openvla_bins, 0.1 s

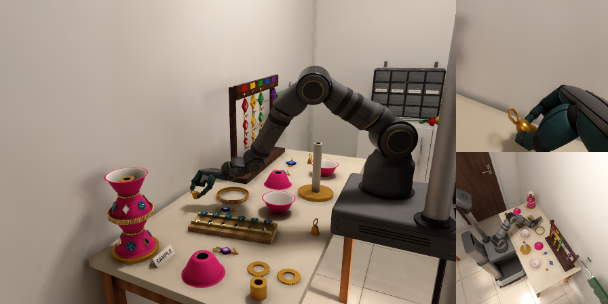R -105 133 1137, -54 84 -4, -79 -48 39, 8, tips 13 25 104, 14 52 105, 6 38 53. Base. Camera 537, -3 -95 -31

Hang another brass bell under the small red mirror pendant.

139 120 141 114 144 145 0 128 128 128 128 128 128 128 128 128 128 128 128
